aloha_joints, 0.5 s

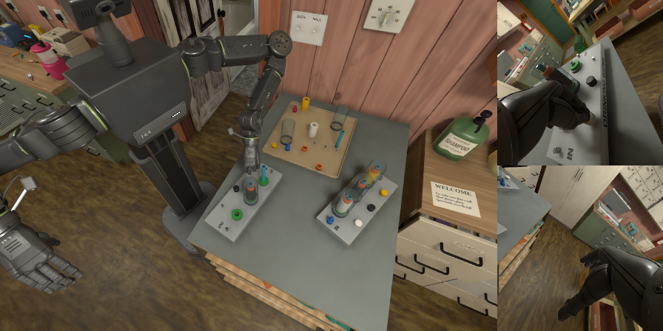R joints 108 113 -81 140 -92 79 -152, 322 -384 1173, 0 0 -100, 100 0 0, 81, tips 13 -10 103, 18 89 104, 3 90 105, -11 90 102, -24 88 86. L joints 80 68 -120 136 31 -36 44, 345 152 920, 0 0 -100, -64 77 0, 0, tips 13 -36 104, 20 -41 105, 6 -41 105, -8 -34 50, -18 -33 46. Torso joints 801. Base. Camera 697 -198 1651, -41 41 -81, 75 67 -4
[1.399, 1.180, -2.089, 2.375, 0.535, -0.632, 0.762, 0.00, 0.013, -0.036, 0.104, 0.020, -0.041, 0.105, 0.006, -0.041, 0.105, -0.008, -0.034, 0.050, -0.018, -0.033, 0.046, 1.892, 1.974, -1.420, 2.451, -1.605, 1.381, -2.652, 1.00, 0.013, -0.010, 0.103, 0.018, 0.089, 0.104, 0.003, 0.090, 0.105, -0.011, 0.090, 0.102, -0.024, 0.088, 0.086, 0.801, 0.000, 0.000, 0.000]

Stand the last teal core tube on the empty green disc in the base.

[1.642, 1.250, -2.100, 2.497, 0.817, -0.718, 0.644, 0.43, 0.013, -0.017, 0.105, 0.020, -0.063, 0.105, 0.006, -0.063, 0.105, -0.008, -0.034, 0.054, -0.018, -0.033, 0.050, 1.894, 1.974, -1.417, 2.451, -1.602, 1.384, -2.652, 1.00, 0.013, -0.010, 0.103, 0.018, 0.089, 0.104, 0.003, 0.090, 0.105, -0.011, 0.090, 0.102, -0.024, 0.088, 0.086, 0.801, 0.000, 0.000, 0.000]
